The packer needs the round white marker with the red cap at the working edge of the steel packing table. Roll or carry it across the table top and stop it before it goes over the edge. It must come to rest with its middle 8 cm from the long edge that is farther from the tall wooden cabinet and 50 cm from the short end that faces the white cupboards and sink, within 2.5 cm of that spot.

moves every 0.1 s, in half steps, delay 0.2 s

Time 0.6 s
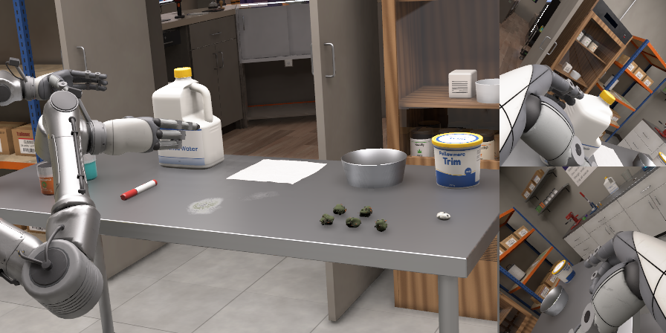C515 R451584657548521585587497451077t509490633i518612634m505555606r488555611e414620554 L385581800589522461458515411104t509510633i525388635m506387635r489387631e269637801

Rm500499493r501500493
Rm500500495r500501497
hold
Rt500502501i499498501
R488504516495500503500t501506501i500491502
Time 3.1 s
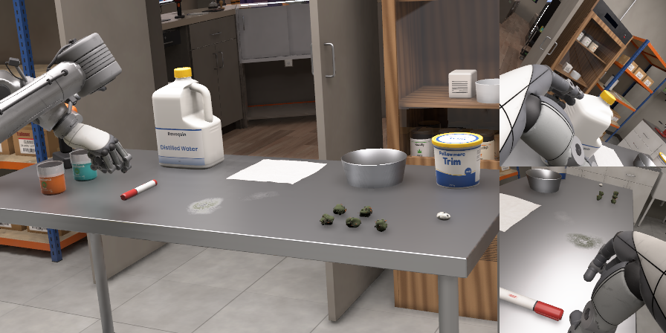C515 R407625736521592534587499450027t515520623i517579623m507547579r489544571e414550660 L385582801590522461458515411104t509510633i525388635m506387635r489387631e269637801

R506508508
hold
hold
hold
R500500498500500500500
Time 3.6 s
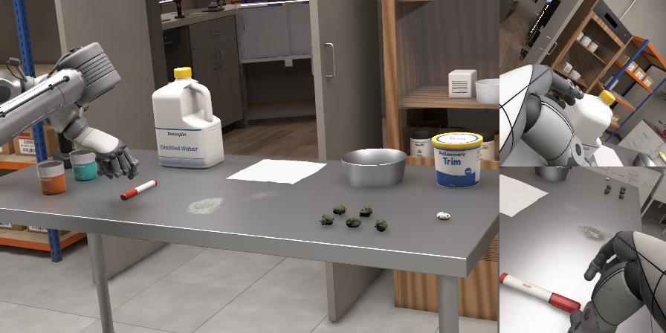C515 R409630741516594528587500451028t515520622i516581623m507547580r489544571e412555666 L385581800589522461458515411104t509510633i525388635m506387635r489387631e269637801

R503502503t500502500i500498500
R513514522t501505500i501495500
R525528539
R530538547t501504500i501495500
R527540542i500498500
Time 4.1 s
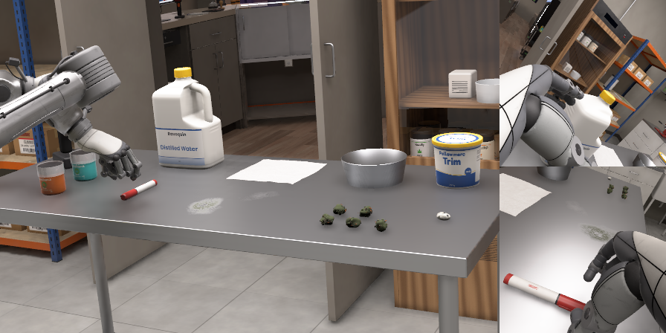C515 R412632745516595528587500451023t515523622i517578623m507547580r489544571e412557668 L385581800589522461458515411104t509510633i525388635m506387635r489387631e269637801

R518536527t501507498i501493498m500500498r500500498
R511530515t500500499i499500500m500500501r501500500
R506524508t500504499i500496499m500500499r500500499
R503516505t500498501i500502501m500500501r500500501
R500506502i500501501
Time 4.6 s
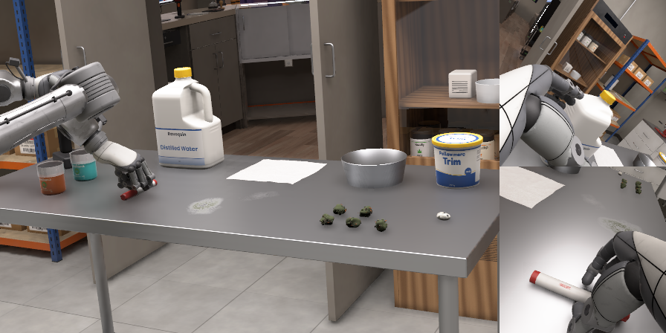C515 R417643753516595528587500451015t516528621i518573623m507547580r489544571e409566674 L385581800589522461458515411104t509510633i525388635m506387635r489387631e269637801

hold
R499502498i499502501
Ri499503501
Rt500500501i500499501
Rt500503501i500496501
hold
Rt500504500i500496500
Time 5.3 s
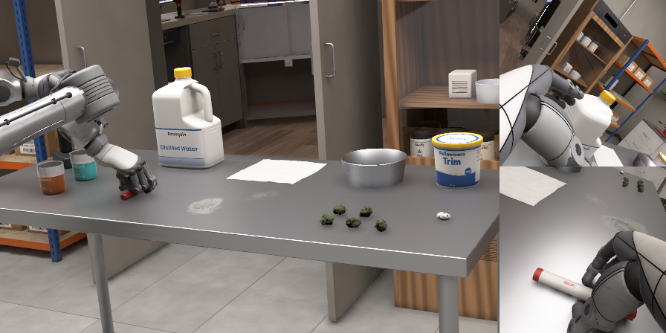C515 R418644754516594528587500451015t516529622i518572623m507547580r489544571e409567675 L385581800589522461458515411104t509510633i525388635m506387635r489387631e269637801

Rt501504500i501495500
Rt501504500
Rt500504501i500496501
Rt501504501i500496501
Rt500499500i500499500
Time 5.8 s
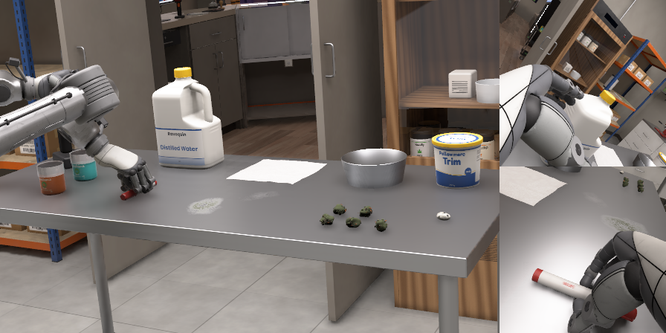C515 R418644754516594528587500451006t517534622i519566623m507547580r489544571e409567675 L385581800589522461458515411104t509510633i525388635m506387635r489387631e269637801

Rt500502499i500497498m500500499r500500499
Rt500505498i501494497m500500496r500500497
Rt500505499i501495498
Rt500506499m500500497r500500497
Rt500505499m500500497r500500497
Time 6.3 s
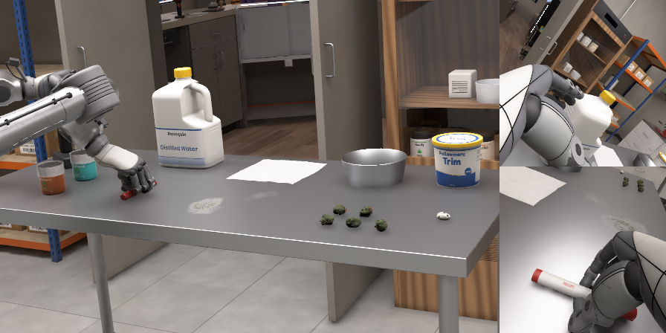C515 R418644754516594528587500451004t517535621i519564623m507547577r489544569e409567675 L385582800589522461458515411104t509510633i525388635m506387635r489387631e269637801

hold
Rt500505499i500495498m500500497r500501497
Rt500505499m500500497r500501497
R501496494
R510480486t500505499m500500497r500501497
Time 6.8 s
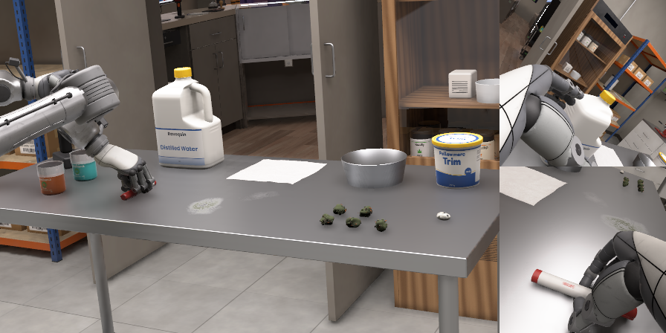C515 R418644754516594528587500451004t517535621i519564623m507547573r489545565e409567675 L385581800589522461458515411104t509510633i525388635m506387635r489387631e269637801

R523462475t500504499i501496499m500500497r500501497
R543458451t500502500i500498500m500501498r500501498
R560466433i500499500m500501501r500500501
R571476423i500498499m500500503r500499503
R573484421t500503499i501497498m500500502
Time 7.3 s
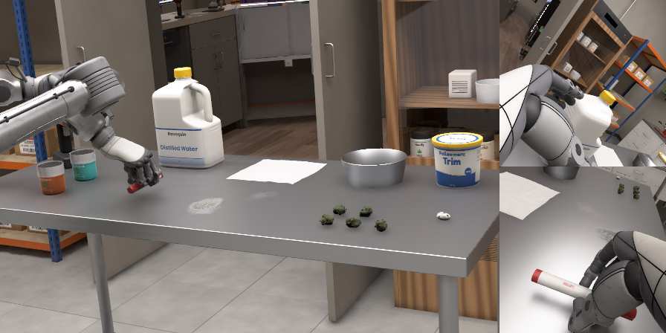C515 R425637747517594529587500451005t517535622i519565623m507548569r489546561e413563668 L385581800589522461458515411104t509510633i525388635m506387635r489387631e269637801

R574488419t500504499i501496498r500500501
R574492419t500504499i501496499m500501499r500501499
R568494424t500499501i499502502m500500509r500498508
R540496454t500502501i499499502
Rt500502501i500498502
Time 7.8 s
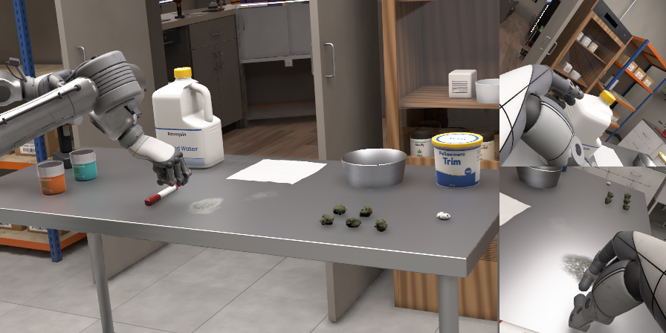C515 R446634725516594529587500451000t518539621i520560622m507548571r489546563e425558645 L385581800589522461458515411104t509510633i525388635m506387635r489387631e269637801

Rt501504500i501496500
Rt500499500i500502500
R487496509500498498500t499494500i499507499
R473496524499496498500t498490500i498510500
R459494541497496497500t498489500i498511500
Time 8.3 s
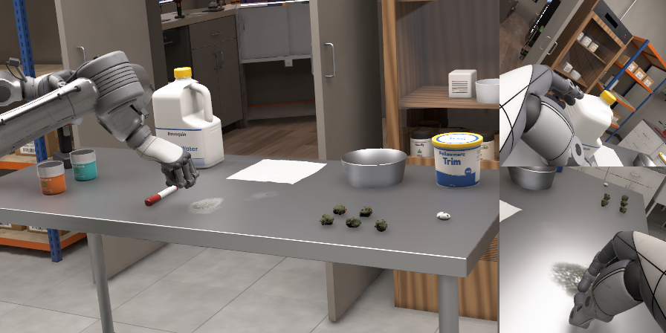C515 R449634722516594528587500451000t518541622i519561624m507548580r489543572e427557640 L385582801589522461458515411104t509510633i525388635m506387635r489387631e269637801

R450494551497496495500t498489500i498511500
R450502551497494495500i499507500
R456510543497494495500
R468520529
R482530516500498498500
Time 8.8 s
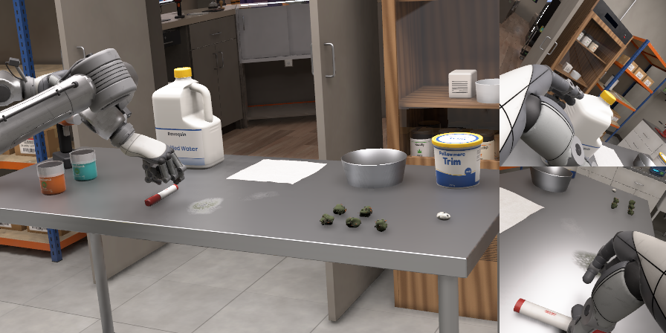C515 R437634735518595526590495456020t516526622i517576624m507548580r489543572e422557652 L385582801590522461458515411104t509510633i525388635m506387635r489387631e269637801

R490532506
R496526501
R496522499
R499518498
hold
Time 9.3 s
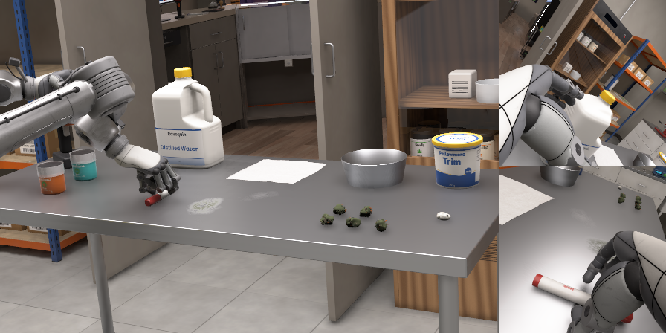C515 R434642738519595526590494457021t515525622i517576624m507548580r489543572e419562660 L385581800589522461458515411104t509510633i525388635m506387635r489387631e269637801

R499502496
hold
Rt500499501
Rt500500501i500499500
Rt501504501i501495500
hold
R500500498t501504501i501495500
R500500498t500504501i500495500
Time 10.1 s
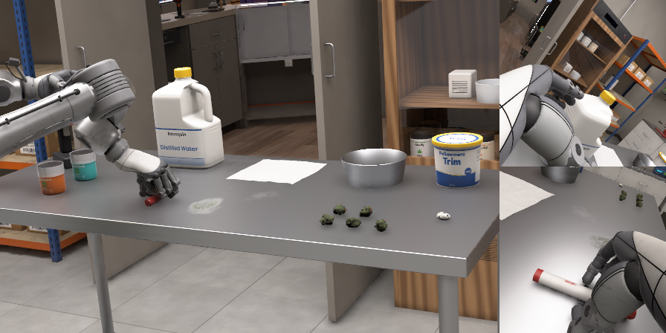C515 R434644738519595526590494457017t516527622i518574624m507548580r489543572e420563660 L385581800589522461458515411104t509510633i525388635m506387635r489387631e269637801

Rt500504500i500495500
Rt500504500i500495500
Rt501504500i501495500
Rt501504501i501495500
Rt501504501i501495500
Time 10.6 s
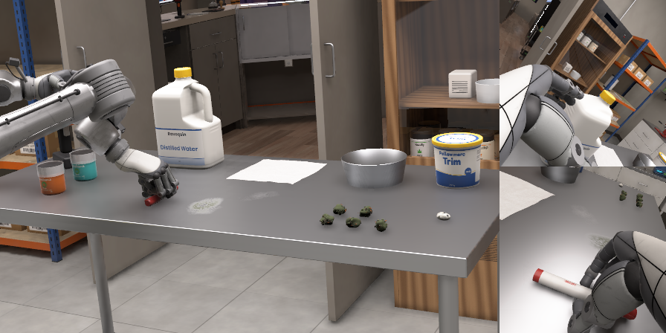C515 R434644738519595526590494457007t517533622i518566624m507547580r489543572e419563660 L385582800589522461458515411104t509510633i525388635m506387635r489387631e269637801

Rt500501500i500498499
Rt500503499i500495497m500500498r500501497
Rt500505498i501493496m500500496r500500497
Rt500506498r500500497
Rm500500497r500500497
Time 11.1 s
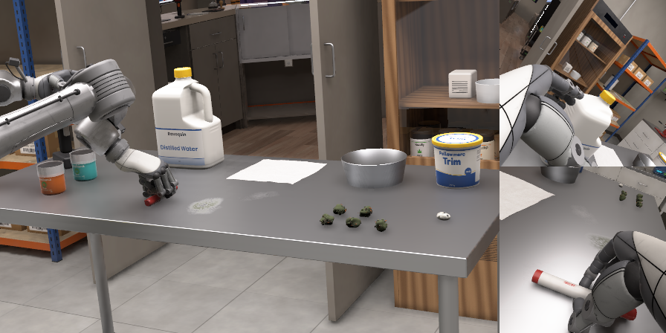C515 R434644738519595526590494457005t517535622i519564624m507548579r489544570e419563660 L385582800589522461458515411104t509510633i525388635m506387635r489387631e269637801

Rt500504499i500497499m500500497r500500497
Rt500503500m500500497r500500497
Rm500500497r500501498
hold
R501492494
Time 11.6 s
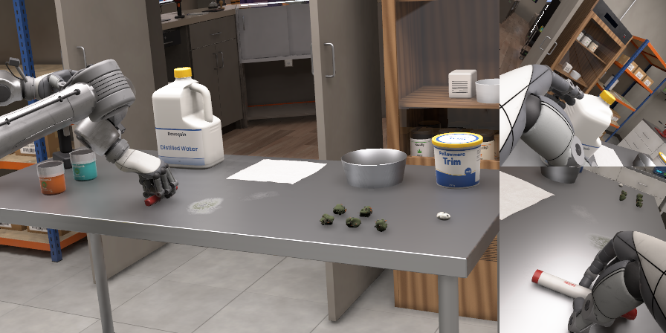C515 R434644738519595526590494457005t517535622i519564624m507548573r489544565e419563660 L385581800589522461458515411104t509510633i525388635m506387635r489387631e269637801

R507476487
R520462476
R538460456
R555466437
R563476429m500500501
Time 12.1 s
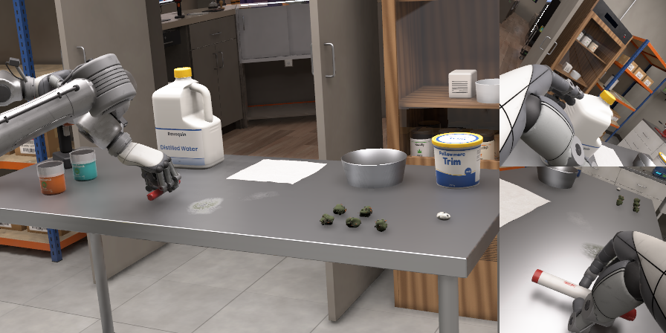C515 R437638735519595526590494457005t517535622i519564624m507548572r489545564e421560657 L385582800589522461458515411104t509510633i525388635m506387635r489387631e269637801

R566484426t500504498i501496498
R568490426t500505498i501495498m500500499r500501499
R568494426t500506498i501494498m500500498r500501498
R566496426t500506498i501494497m500500497r500501498
R566498424t500507498i501493497m500501497r500501498
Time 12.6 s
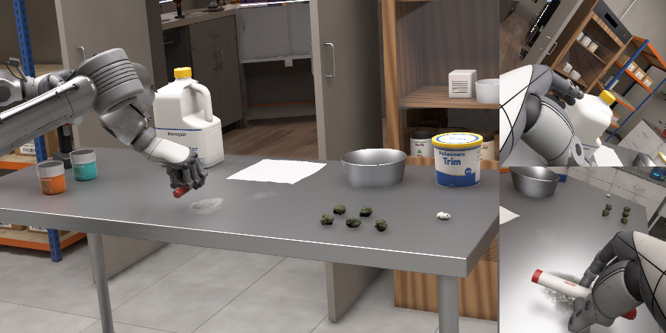C515 R455634716519595527590494457004t517535622i519564624m507548572r489545564e428555636 L385581800589522461458515411104t509510633i525388635m506387635r489387631e269637801

R566502424t500507498r500501498
R566506426t500504499i501496498
R568510426t500503500i500497499m500500501
R563514429m500499502r500499502
R552520439t500503499m500499503r500499503
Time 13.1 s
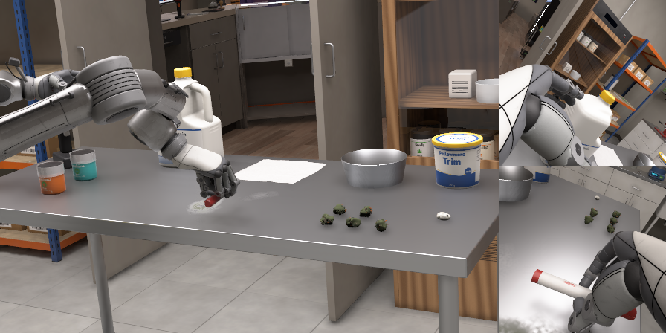C515 R474635696519595526590494457005t517535622i519564624m507549569r489547561e432556615 L385581800589522461458515411104t509510633i525388635m506387635r489387631e269637801

R541524452t500503499m500499503r500499503
R527524467
R515522481
R507516489
R501512494
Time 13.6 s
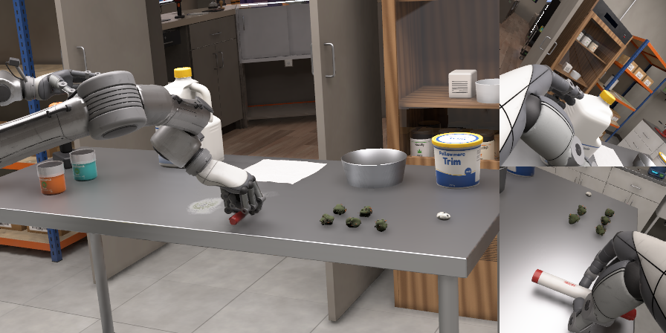C515 R486641683519595526590494457004t517535622i518564624m507547572r489545564e433561603 L385581800589522461458515411104t509510633i525388635m506387635r489387631e269637801

R499506498
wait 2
R499498498
hold
R497496495
hold
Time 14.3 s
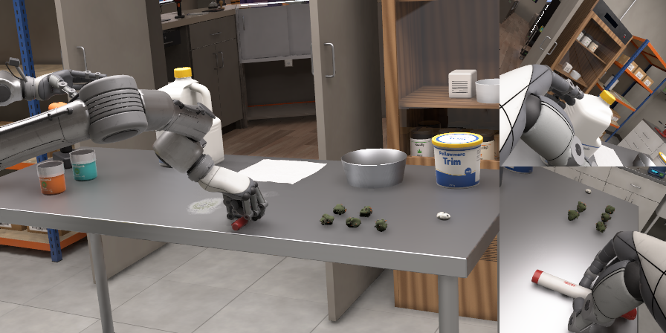C515 R487644682519595526590494457004t517535622i518564624m507547572r489545564e433563603 L385581800589522461458515411104t509510633i525388635m506387635r489387631e269637801

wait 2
Rt500502499i500498499
R499496498t500501500i500499500
Rt500499500i500501500
R499494498
R499492498t500499500i500501500
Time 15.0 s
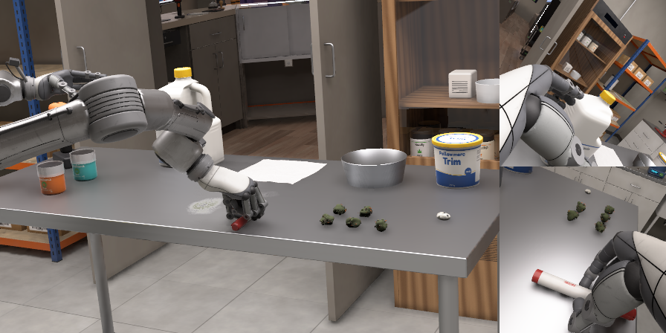C515 R487643682519595526590494457005t517535622i518564624m507547572r489545564e433563603 L385582800589522461458515411104t509510633i525388635m506387635r489387631e269637801

R499486498t500499500i500501500
R495472495t499496500i499504500
R490454491t499492500i499509499m500500503r500499503
R475432484t499490500i499511499m500500505r500499505
R460418471t498489500i499511499m500500506r500499505
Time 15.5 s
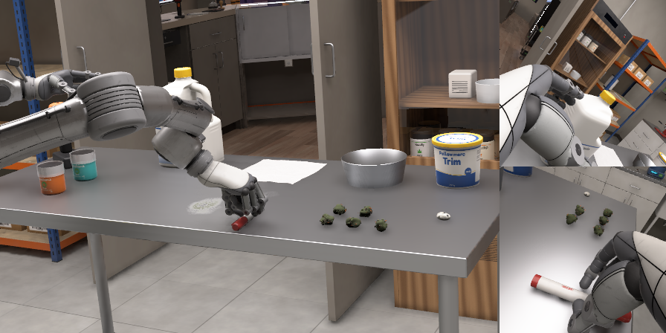C515 R487640682519595526590494457008t517532622i518567624m507547573r489545564e433561602 L385582800589522461458515411104t509510633i525388635m506387635r489387631e269637801

R447416464t499492501i499508500r500499504
R442422461t499496500m499500503e468446455
R449436465
R462452472m500500501
R481474485
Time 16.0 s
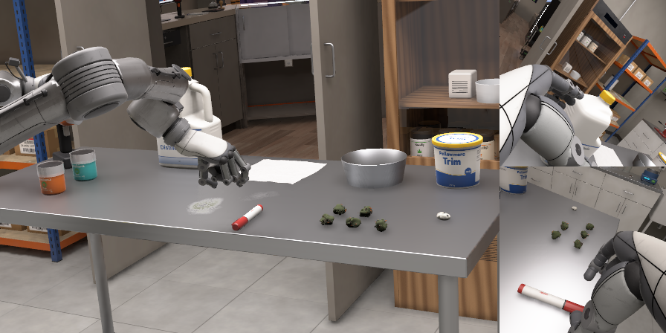C515 R476620675520594527590493457029t514519623i517581624m507547579r489543571e426548591 L385581800589522461458515411104t509510633i525388635m506387635r489387631e269637801

R493490494
hold
hold
hold
hold
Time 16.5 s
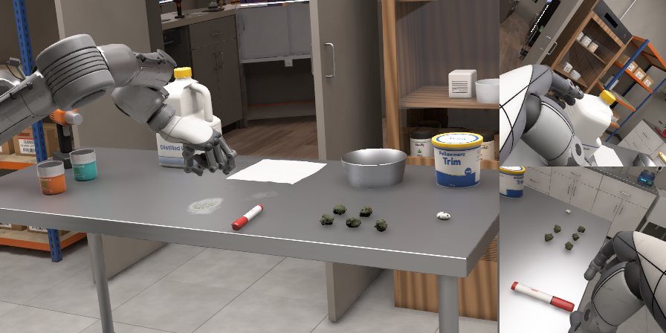C515 R471613671519595526590494457029t515519622i516582624m507547580r489543571e423544587 L385582800589522461458515411104t509510633i525388635m506387635r489387631e269637801

hold
hold
hold
hold
hold
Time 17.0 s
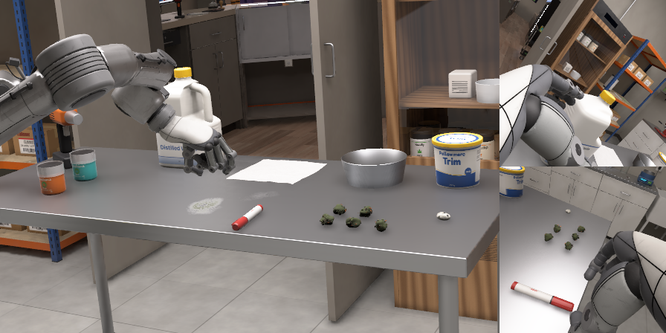C515 R471613671519595526590494457029t515519622i516582624m507547580r489543571e423544587 L385581800589522461458515411104t509510633i525388635m506387635r489387631e269637801

hold
hold
hold
hold
hold
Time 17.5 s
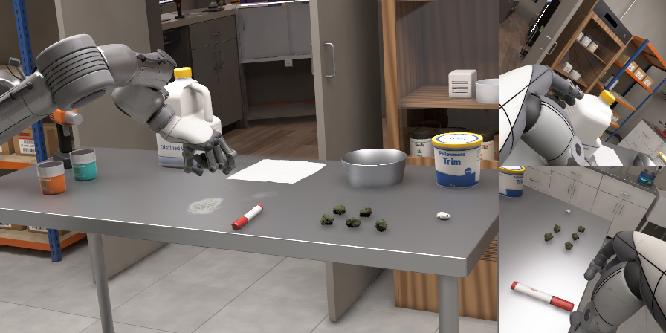C515 R471613671519595526590494457029t515519622i516582624m507547580r489543571e423544587 L385582800589522461458515411104t509510633i525388635m506387635r489387631e269637801

done
